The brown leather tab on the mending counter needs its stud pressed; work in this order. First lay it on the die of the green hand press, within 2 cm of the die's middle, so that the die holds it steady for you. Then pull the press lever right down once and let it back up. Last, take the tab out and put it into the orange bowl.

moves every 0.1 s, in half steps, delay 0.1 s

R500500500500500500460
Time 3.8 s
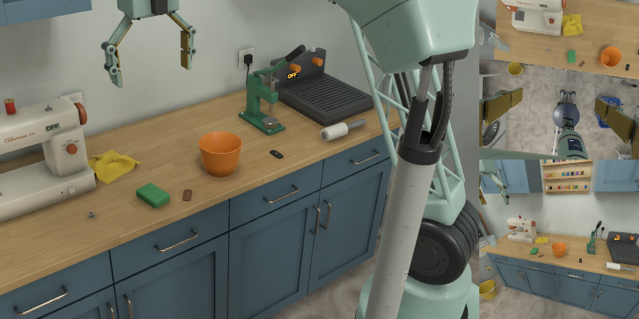C533 R450641561500600500580500560176e544527496

R502510505496496503460
R505526513491490505460
R509544524486486511460
R511558532482482516460
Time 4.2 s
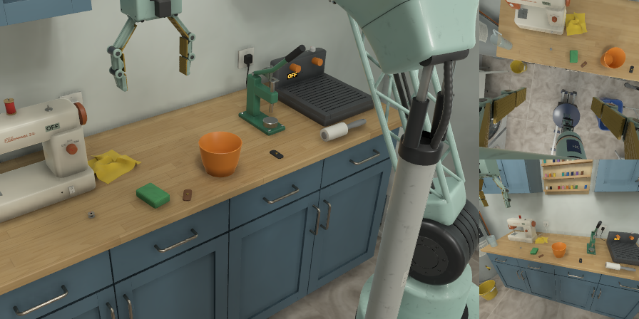C533 R450645563498600496577504564156e543528498

R516564536480478519460
R514568540481478522460
R513570537484480525463
R515570538487480527500
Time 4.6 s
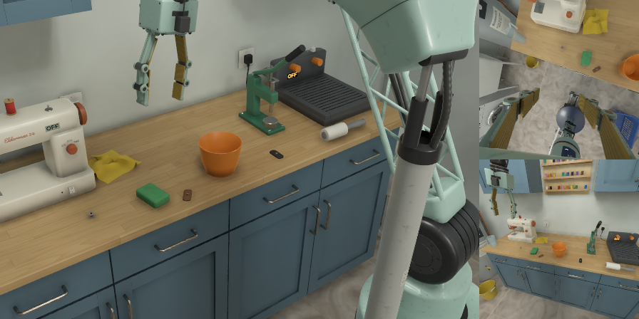C533 R453659571486597480564524573098e543531509

R516574541489482528500
R515576543492484531500
R517580543494484532500
R519580544498486532500
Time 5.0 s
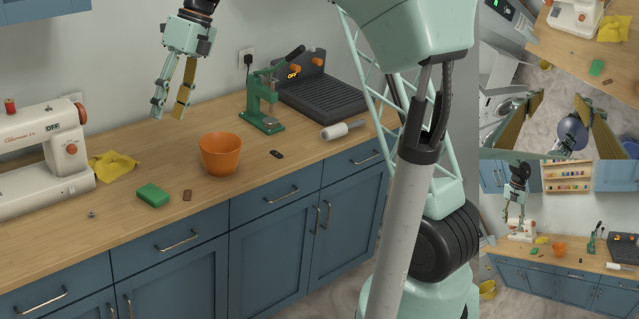C533 R456675579470590469546542578083e545537524

R517584548502488534500
R520586547506490534500
R521588550512492535500
R518592551516494532500
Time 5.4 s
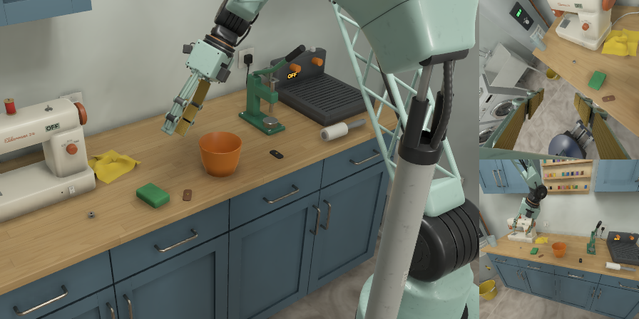C533 R460693590452581466526550583083e546545540

R520592551520496527500
R521592550524496525500
R521590550527496522500
R520592551529498518500
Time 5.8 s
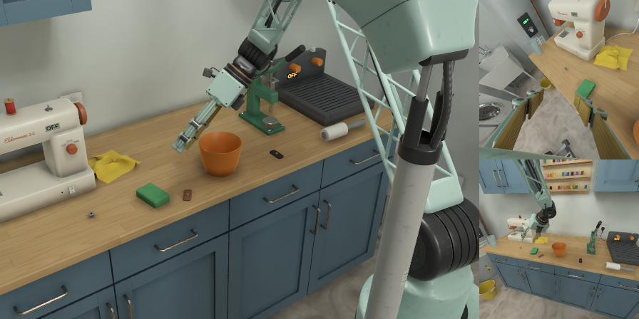C533 R464713600438574474512542590083e549556556

R519592549532498513500
R519590549536496508500
R520588547537494502500
R520586547538494500500
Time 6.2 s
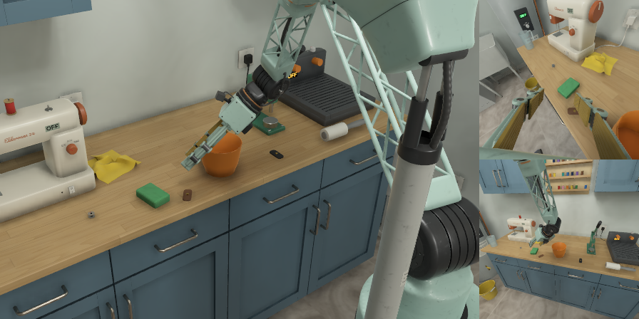C533 R468732611431571487504522598083e550567569

R514574540532496498500
R512556530525498499500
R507532519516500499500
R503512508508502497500
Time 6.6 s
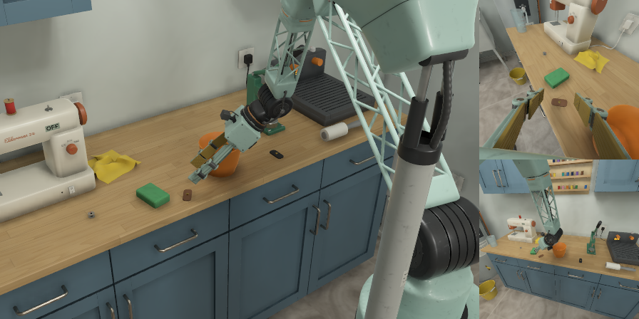C533 R472747619431572498499502600083e548577577

hold
hold
R497504501
R489520499
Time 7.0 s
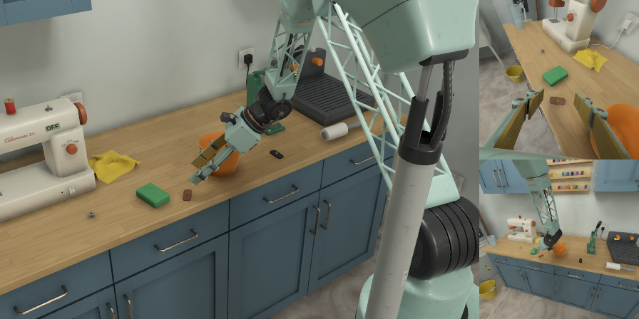C533 R472747619432573500500500600083e548577576

R482540500
R478556500
R476558500
R479554499
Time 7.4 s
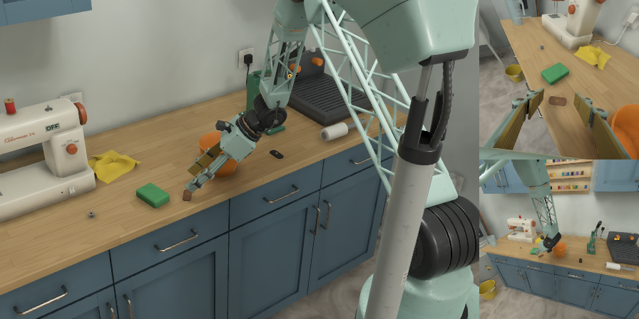C533 R468756620432573500500501600083e544583580

R482546500
R487536500
R489526499
R496514500
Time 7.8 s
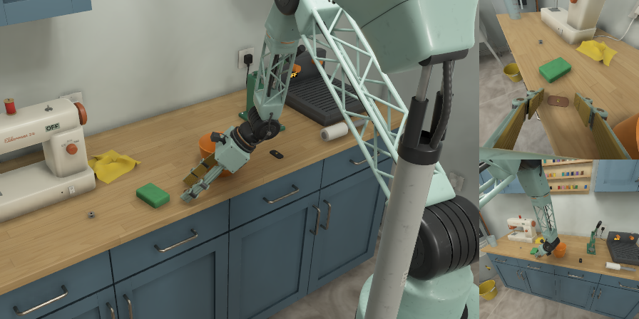C533 R464766619432573500500500600083e539592584

R500504500
hold
hold
R498500499500500500466
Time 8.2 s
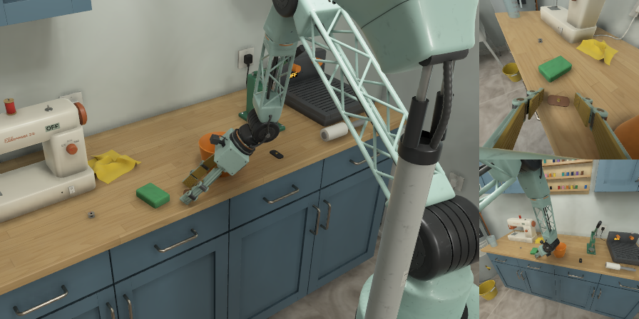C533 R464767619432573500501500600083e538593584

hold
hold
hold
hold
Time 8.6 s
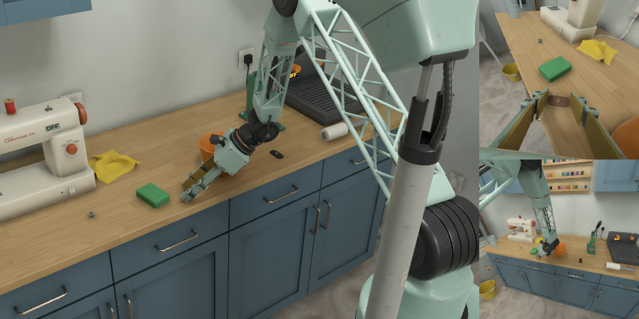C533 R464766619432573500501500600059e538593584

hold
R502498501
R506478501
R520454500
R551446500
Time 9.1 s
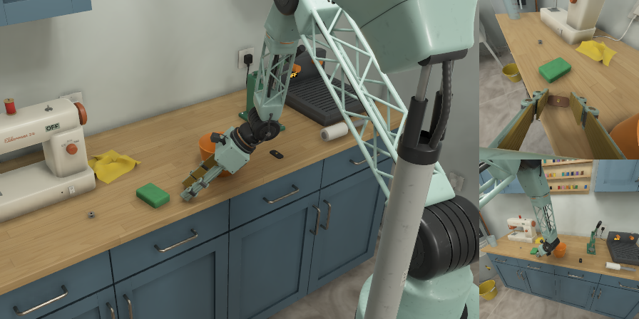C533 R465764619432573501501500600058e539592583

R582456504500500500500
R602466504497502501500
R607470504
R607472509498500499500
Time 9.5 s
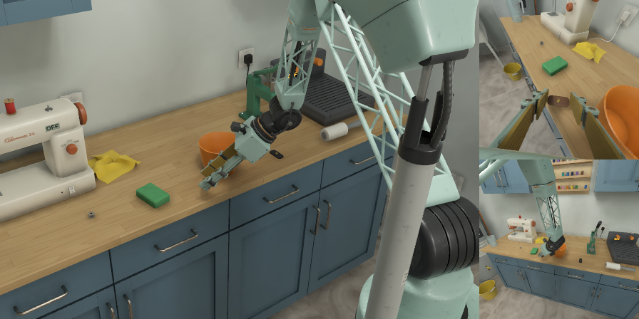C533 R482754620432573503503499600058e551582582

R607472517498502499500
R604476532
R598482551498502499500
R587488568498502499500
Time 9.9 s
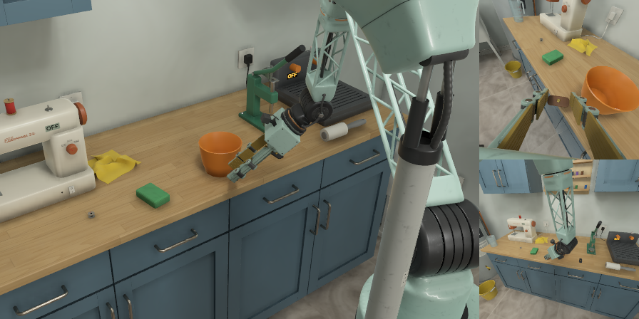C533 R505748625431573504505499600058e569576583

R578492579498502499500
R567496592499504497500
R557500598501506498500
R549504601
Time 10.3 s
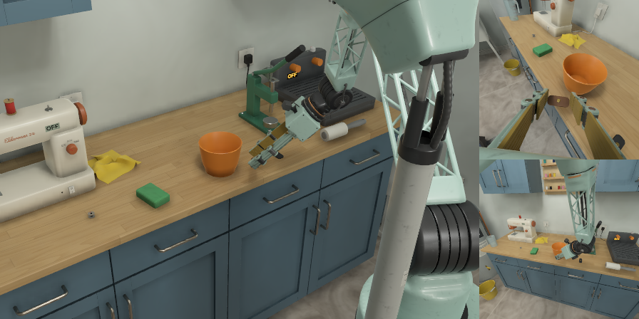C533 R520746642432573503506501600058e583578587

R543506605504506500500
R538506607
R535508608504506500500
R535508608504508502500
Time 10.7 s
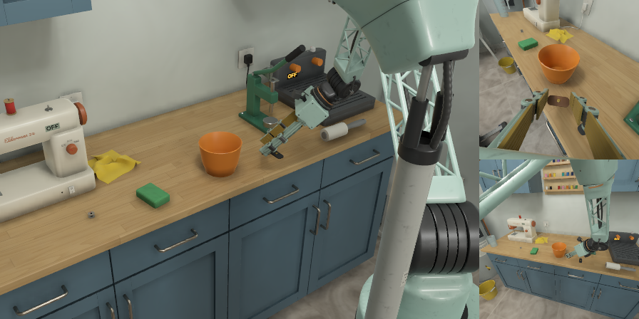C533 R530748664432574504507501600058e590587594

R535508608
R535508608504506502500
R535508608504506500500
R535506608506508501500
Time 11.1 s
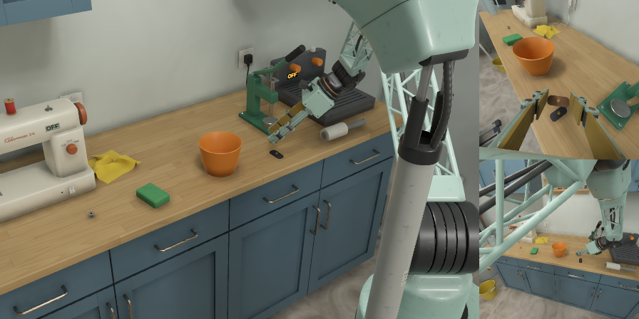C533 R538749687433574504509502600058e596599601

R535506608505508503500
R533508607
R534510609505506503500
R533510607505508503500
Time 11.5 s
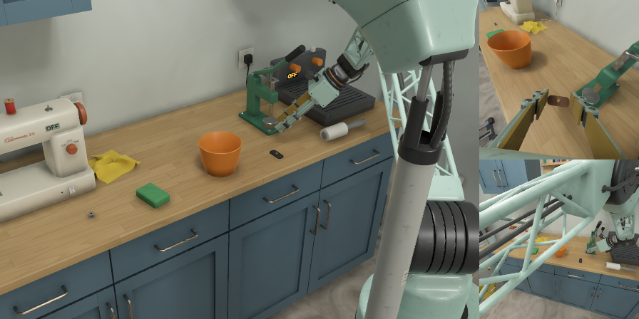C533 R546751710433574505511502599058e601615609

R531508603505508503500
R524506584
R516506561
R507504532506506505500
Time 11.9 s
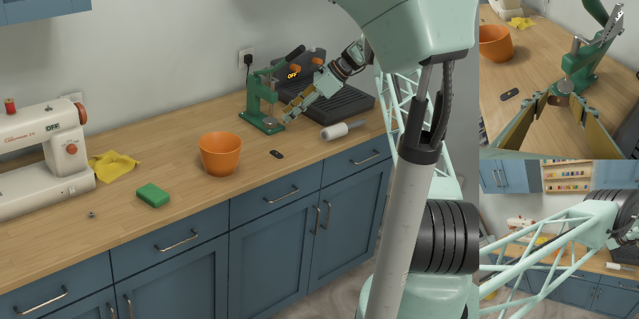C533 R553752729434574507513502599058e605637615

hold
hold
hold
R498500499499500497500
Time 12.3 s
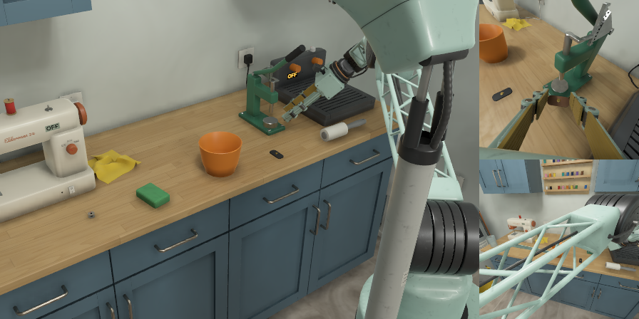C533 R553752732432573511515500599058e606640616

hold
R489500504
R472504507
R457508506
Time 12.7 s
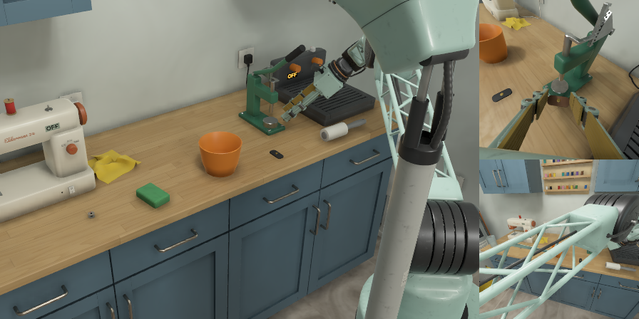C533 R552752732433573510515500599058e605640616

R448508506
R448506506502500501500
R452510508
R461512508
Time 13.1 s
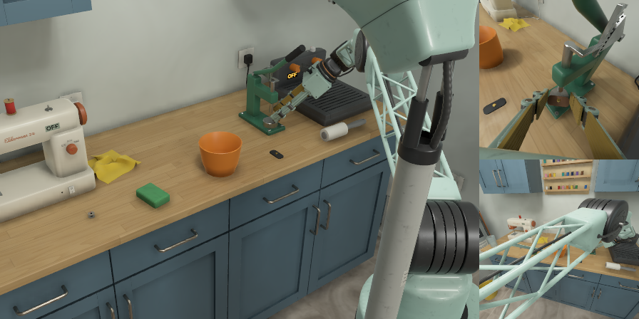C533 R541754733433574510515500599058e599643617

R473514505
R486512502
hold
hold
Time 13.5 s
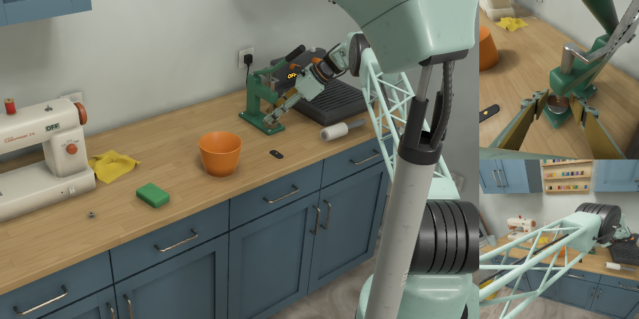C533 R536756734433573510515500599058e595647618

hold
hold
R500500500500500500524
hold
hold
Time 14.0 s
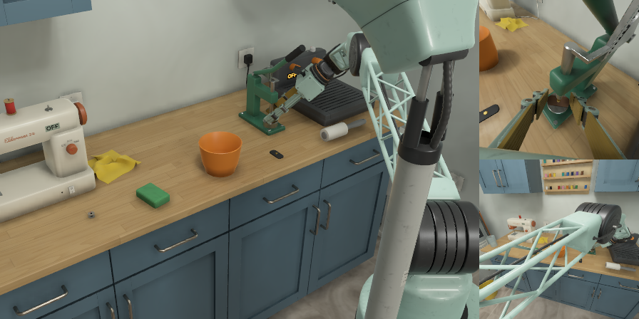C533 R536756734433573510515500599059e595647617

hold
hold
hold
R510496498
R524486496
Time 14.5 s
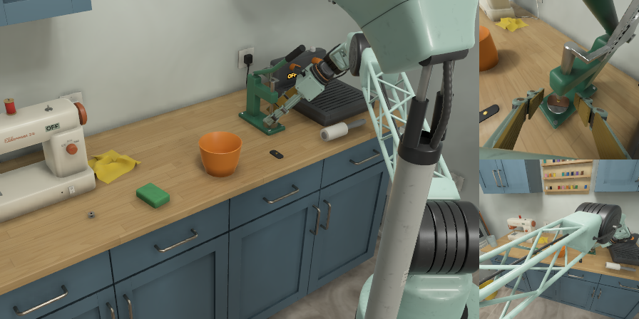C533 R536756734433573510515500599083e596647618

R547474494
R566470492
R577472488
R578472489
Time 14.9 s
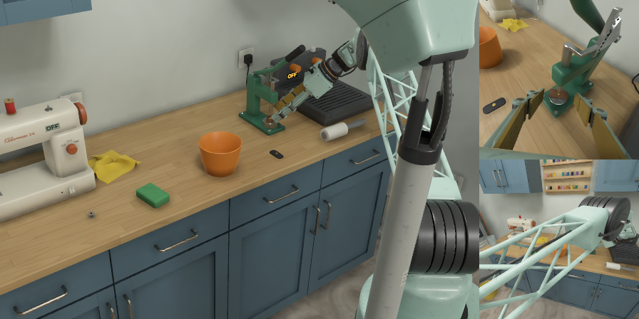C533 R545752733433573511516499599083e601641616

R567474490
R550484493
R527492495
R511496496498498499500
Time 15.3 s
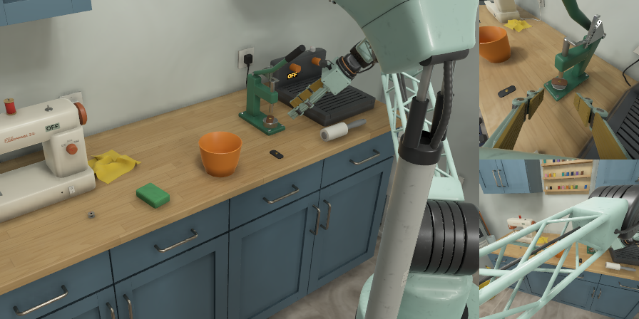C533 R560747731432573511516499599083e610635615

hold
hold
R499500502
R503488493498504499460
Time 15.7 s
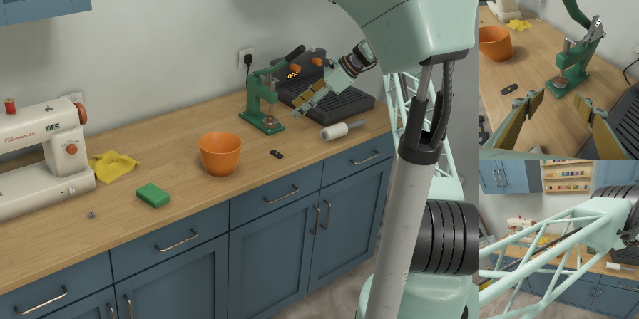C533 R561747730432573510515500599083e610635615

R509466476499510497460
R514442460498514495460
R517430450496518494460
R515426450494520493460
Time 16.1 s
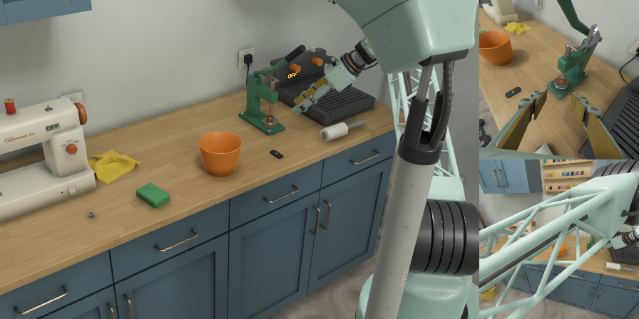C533 R563740726434574514521500598058e611622610

R514418447495522491460
R511412448494522490470
R509408449491522491500
R506406450491524491500
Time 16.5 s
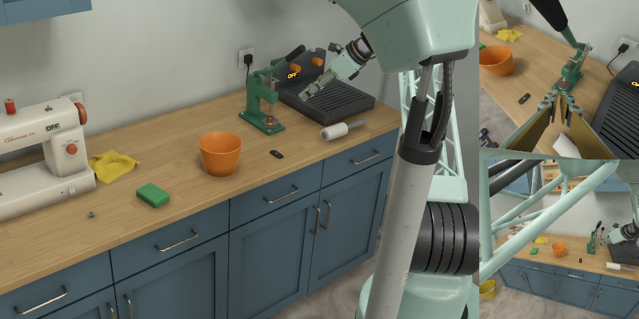C533 R566723715440576525539500592001e609592597

R505402452492526489500
R503396453492526489500
R501394456492526489500
R498394457491528491500
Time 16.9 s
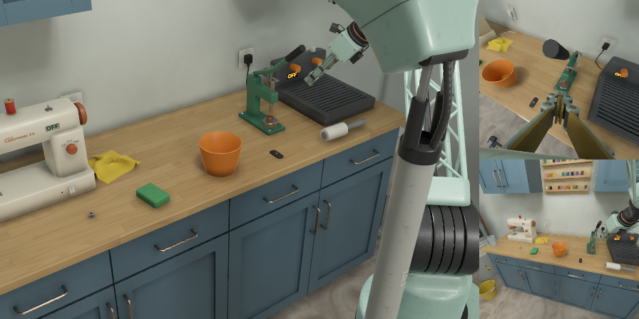C533 R568703705450580533557501582000e605568580

R495392460491528491500
R495394464492528489500
R484394482492526489500
R472396502492522489500
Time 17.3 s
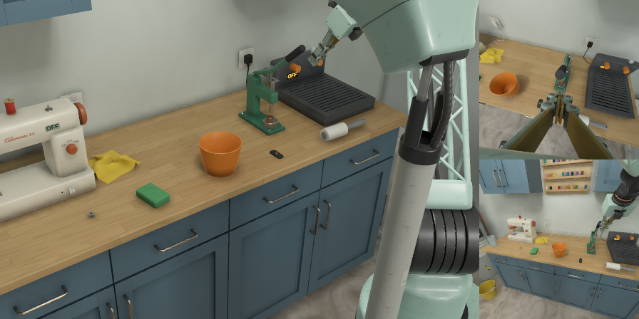C533 R567680696462583540573501568000e599549561

R459414536491514491500
R447440565490506493500
R446486576494500495500
R452528568
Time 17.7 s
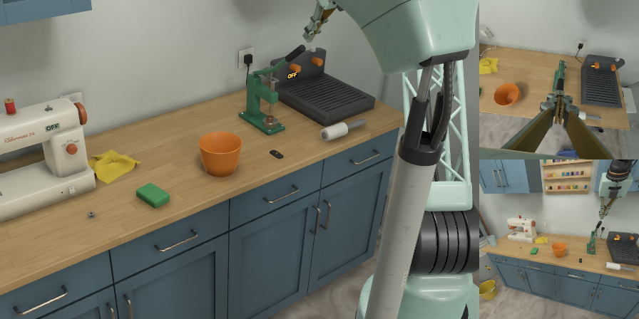C533 R560661701471588539581500559000e592547558

R471554537504500502500
R497562507509500504500
R515564478514500509500
R523566465518500513500
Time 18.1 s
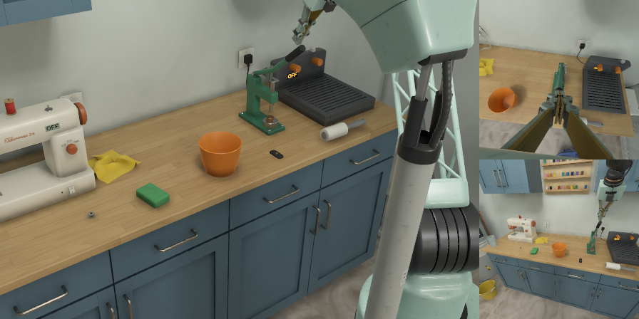C533 R554670710472588538580500560000e588556567

R525566465518500513500
R522556473515500511500
R517550477509500509500
R516548481507500508500
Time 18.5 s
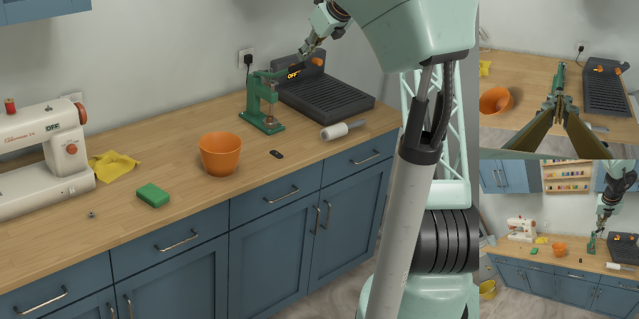C533 R558683703464580549580500559000e593551563

R515548483510498507500
R512550484510498507500
R511548485508500506500
R510544487505500504500
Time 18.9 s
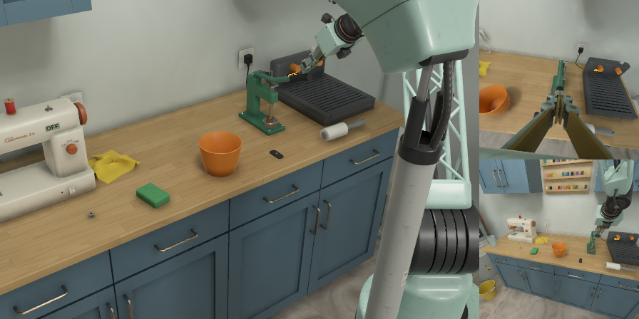C533 R561693699460573555580499560000e597553564

R509538491503500504500
R505532494
R503534493
R503534493
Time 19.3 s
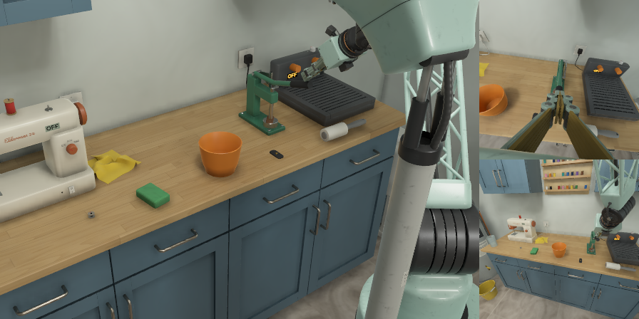C533 R563698698457569559581499559000e599555567

hold
hold
R498510499
R496488505489500495500
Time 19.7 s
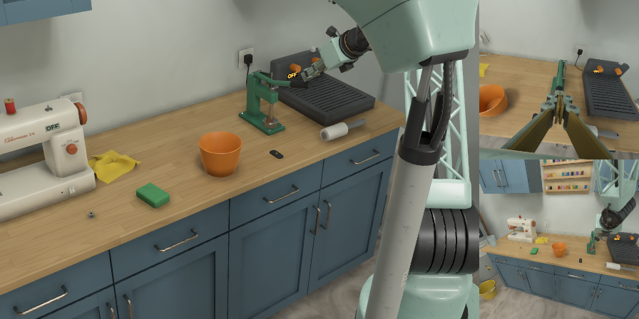C533 R563698697457568559580500559000e599555567

R491470509488500492500
R489454515491500491500
R486452516491500491500
R486454520491500491500
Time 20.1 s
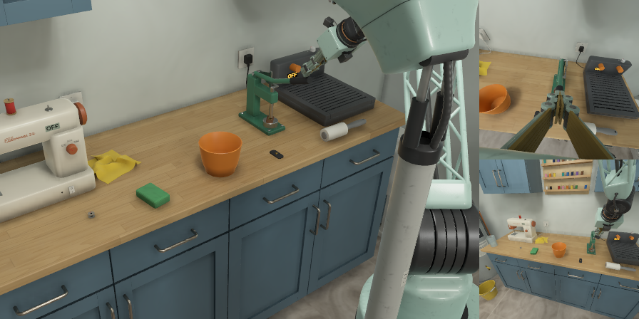C533 R561693699460574553580501560000e597553564

R485456522491500491500
R485454522489502490500
R481452522489502490500
R477446529487500490500
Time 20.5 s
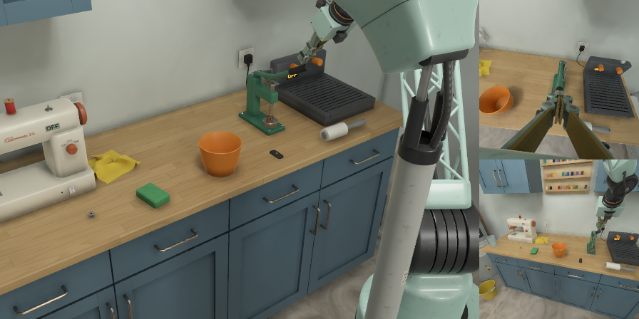C533 R558683703465581547580500560000e593552563

R476446533487500490500
R478454532489500490500
R483466523494500495500
R491484514
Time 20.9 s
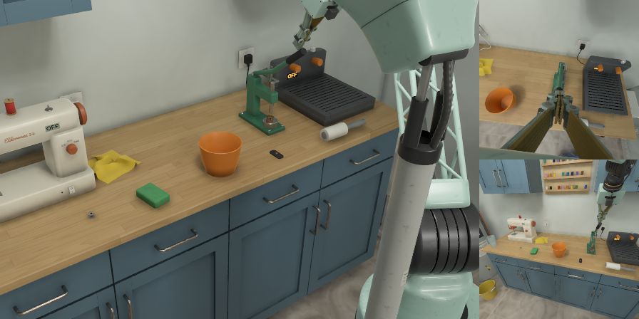C533 R554672709471588538580500560000e589555567

hold
R498500499502500501500
hold
hold
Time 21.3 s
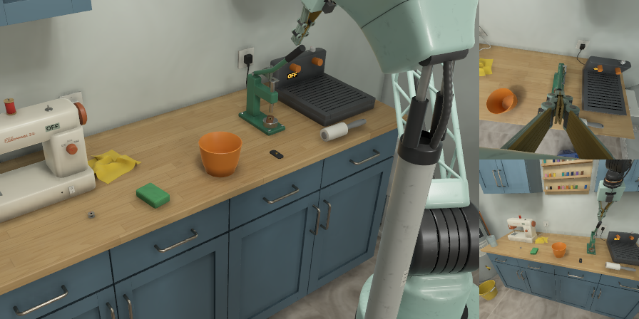C533 R553670711472589537580500560000e588557568

R510478487500500500540
R523458471500500500540
R538460447502500501540
R549486435503502504540
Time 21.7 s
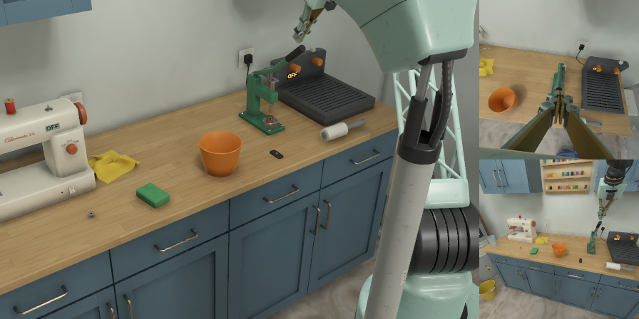C533 R555665708472588538580500560004e589553564

R550524431503506508532
R542552434503510512500
R520564463499518517500
R497556492495526520500
